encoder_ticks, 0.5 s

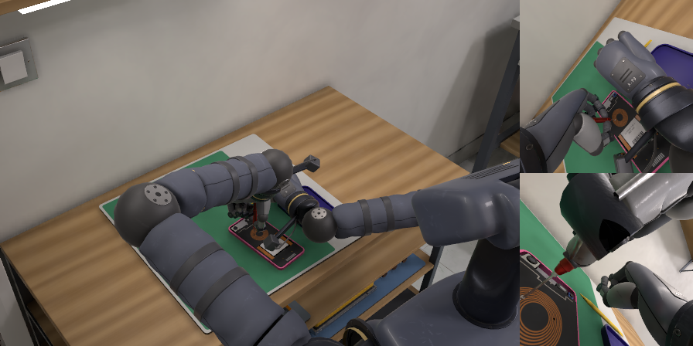R joints 68 15 -91 88 -20 -66 81, 681 36 836, 77 -5 -64, 62 31 73, 0, tips 35 65 102, 21 42 64, 5 40 64, -10 38 59, -22 38 55. L joints 111 28 -117 101 78 -69 83, 551 111 844, -21 5 -98, -97 -14 20, 0, tips 18 -36 107, 19 -57 108, 6 -45 63, -10 -43 56, -22 -42 51. Torso joints 560. Base. Camera -283 470 1796, 69 -31 -66, -39 -92 2
2816,2218,1010,3047,1815,1301,2971,0,35,65,102,21,42,64,5,40,64,-10,38,59,-22,38,55,3306,2362,711,3201,2932,1262,2989,0,18,-36,107,19,-57,108,6,-45,63,-10,-43,56,-22,-42,51,560,0,0,2048

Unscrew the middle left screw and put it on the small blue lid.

2817,2218,1011,3046,1816,1301,2971,0,34,65,102,21,42,65,5,40,64,-10,38,59,-22,37,55,3301,2319,712,3168,2967,1175,3178,0,19,-44,103,20,-51,105,6,-45,63,-10,-43,56,-22,-42,51,559,0,0,2048
